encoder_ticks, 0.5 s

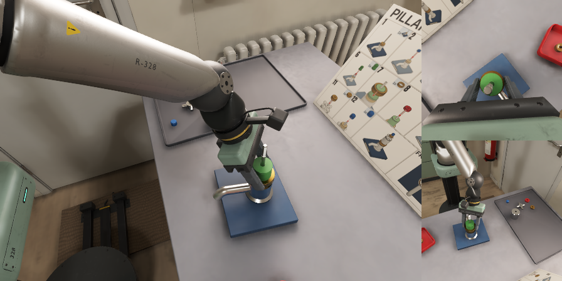R joints 19 43 28 94 -60 40 -98, 674 -57 101, 35 -27 -90, -62 -78 0, 54. Torso joints 482. Base. Camera 527 -292 530, 13 63 -76, 95 -31 -9
2267,2532,2365,3120,1371,2503,938,54,482,0,0,2048

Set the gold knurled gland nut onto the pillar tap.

2133,2640,2270,2868,1543,2837,1363,44,481,0,0,2048
